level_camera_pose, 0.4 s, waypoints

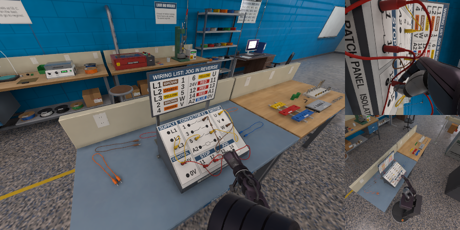R 303 577 446, 35 50 79, -62 -51 60, 1, tips 15 30 105, 13 50 107, 6 38 52, -9 36 47, -18 35 42. Base. Head -43 35. Camera 671, 0 57 82, 100 0 0
R576644361535550579438449560001t500500500i500500500m500500500r500500500l500500500 B500500500 E500500

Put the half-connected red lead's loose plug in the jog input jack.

R576646362535550579438449560000t500514495i503484494m500500501 E501500
